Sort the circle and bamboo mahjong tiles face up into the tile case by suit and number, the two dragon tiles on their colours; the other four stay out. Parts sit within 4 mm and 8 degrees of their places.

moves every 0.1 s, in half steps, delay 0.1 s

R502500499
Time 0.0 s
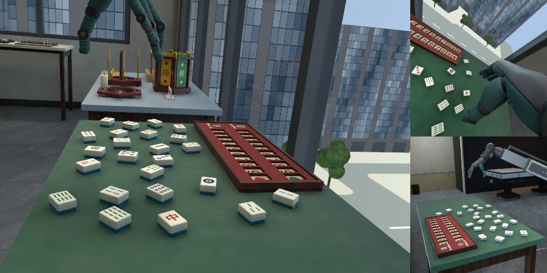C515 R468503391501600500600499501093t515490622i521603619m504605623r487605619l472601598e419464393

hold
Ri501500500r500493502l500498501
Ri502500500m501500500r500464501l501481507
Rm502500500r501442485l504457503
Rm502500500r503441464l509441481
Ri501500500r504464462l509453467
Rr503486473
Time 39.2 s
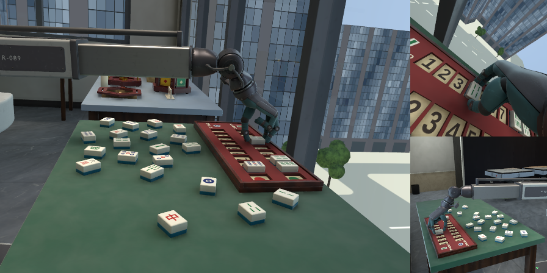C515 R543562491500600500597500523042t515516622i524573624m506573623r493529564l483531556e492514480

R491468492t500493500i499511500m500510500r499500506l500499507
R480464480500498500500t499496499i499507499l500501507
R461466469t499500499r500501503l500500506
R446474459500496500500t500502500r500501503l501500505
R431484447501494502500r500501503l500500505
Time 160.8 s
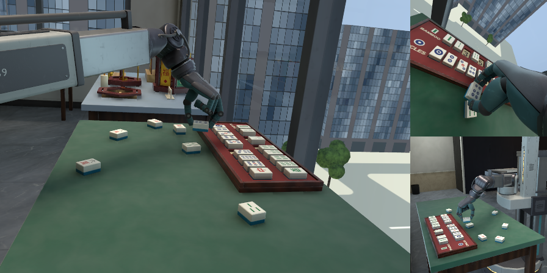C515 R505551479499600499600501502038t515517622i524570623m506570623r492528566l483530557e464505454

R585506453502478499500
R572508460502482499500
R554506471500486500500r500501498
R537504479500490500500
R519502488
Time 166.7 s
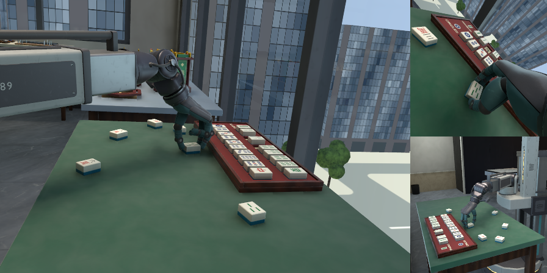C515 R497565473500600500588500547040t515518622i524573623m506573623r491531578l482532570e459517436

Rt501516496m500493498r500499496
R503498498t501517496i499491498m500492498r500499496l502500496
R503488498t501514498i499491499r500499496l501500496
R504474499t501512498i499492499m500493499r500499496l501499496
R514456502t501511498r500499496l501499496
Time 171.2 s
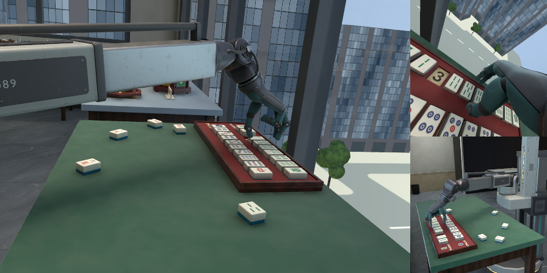C515 R544555477500600500599500514060t515509622i524583623m506583623r492530571l483531562e500508452

R485484411500538500500t500502500r499501503l500501505
R481490399500540500500r499501503l500502504
R478496393498540501500r500501503l500501502
R479498390498540501500l500501502
R480500389498538501500r500500502
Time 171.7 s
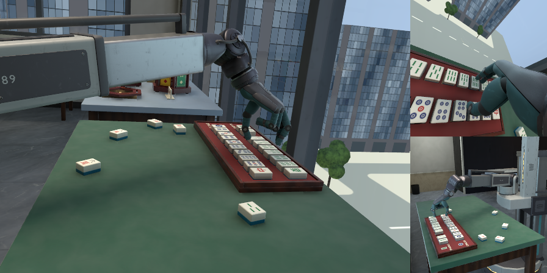C515 R539551453500600501598500479058t515511622i524584623m506584623r491532577l482532569e494505439

R479500390498538501500l501500502
R480500389498540501500
R480502392498540501500
R480502392498540501500
R479500390498540501500
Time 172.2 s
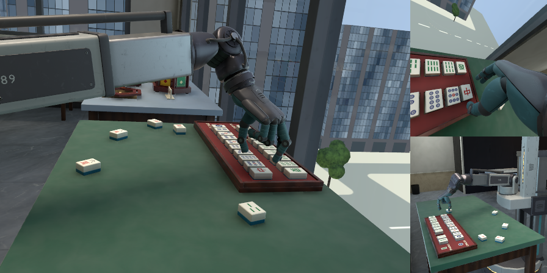C515 R534551427500600501586500449058t515511622i524584623m506584623r491532579l482532571e489505422

R480504389498540501500
R481510393498538501500
R481516403498538501500
R484518414498538501500
R490516437498534501500
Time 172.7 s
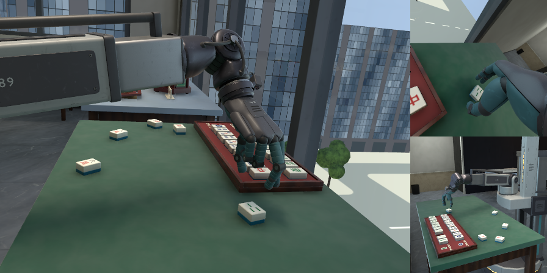C515 R528553400500600501563501422058t515511622i524584623m506584623r491532579l482532571e487507405

R494514456498526501500
R499508478498514501500
hold
hold
hold
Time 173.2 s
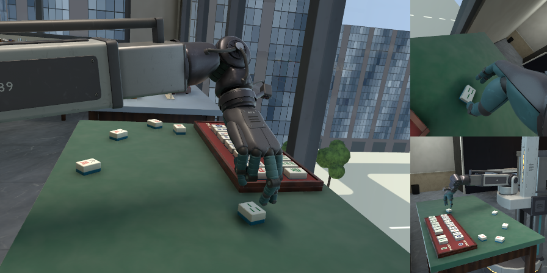C515 R527556390500600500547500412058t515511622i524584623m506584623r491532579l482532571e489509400

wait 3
R500520500t500503500i500498500m500496500
R500538500t500507500i500494500m500493500
R500542497500498500500t500510500i500491500m500490500
R500534497t500509500i500490500m500494500
R500522497t500506500i500496500m500494500
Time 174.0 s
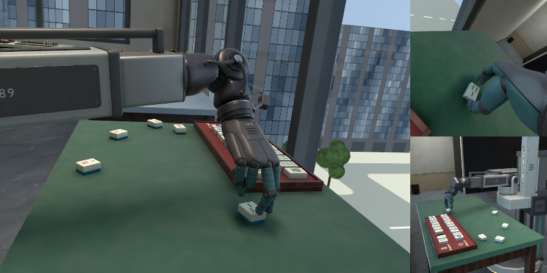C515 R526562390500600500548500412045t515517622i524578623m506577623r491532579l482532571e489514400

R502512499t500496500i500498500m500499500
R502506499t500500499i499495499m500496499r500499498l500500499
Rt501508498i499492499m500493498r500499496l501500497
Rt502516496i499491499m500491497l502499496
Ri499493499r500499496l502500496
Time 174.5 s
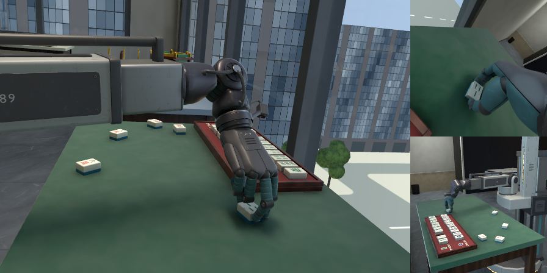C515 R526565390500600500548500412039t515518622i524572623m506572623r491531577l482532569e488517400

R502498499t501516497i499491499m499491498r500499496l502500496
R502488499t501513497m499492498r500499496l501499496
R503474500t500512498i500492499r500499496l501499496
R503458510500496500500t500511498i500493499m500494499r500499496l501499496
R504448525500490500500i500494499r500499496
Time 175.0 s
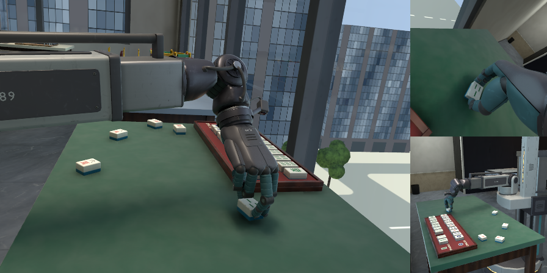C515 R526563390500600500548500412037t515519622i524571623m506571623r492530572l483530562e488515400

R508450547500484500500t501510498r500499496l500500498
R510462566500478500500i499495499r500499496l500501498
R512476584500470500500m500495498r500500496
R513488596500466500500l500501499
R515496602502466499500
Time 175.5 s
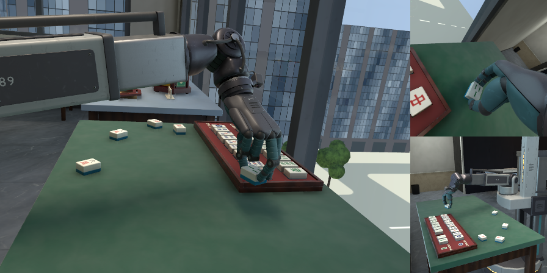C515 R528552405500600500562500422038t515518622i524571623m506571623r492528567l483531558e488506410

R515500602503466500500r500500497
R515500602503464500500
R515500602503464500500
R515500602502464499500t501510498
R514502600502464499500
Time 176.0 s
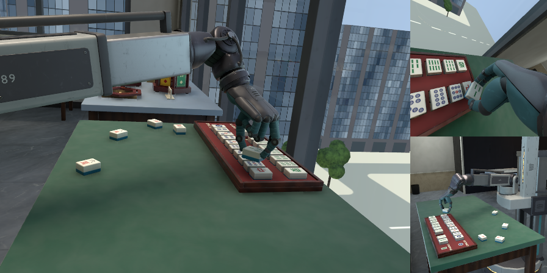C515 R532551432500600500584500445038t515518622i524571623m507571623r492528564l483531557e488505428

R513502603503464500500
R513500603501466502500
R515500602501466502500
R515502602503464500500
R515502602503464500500
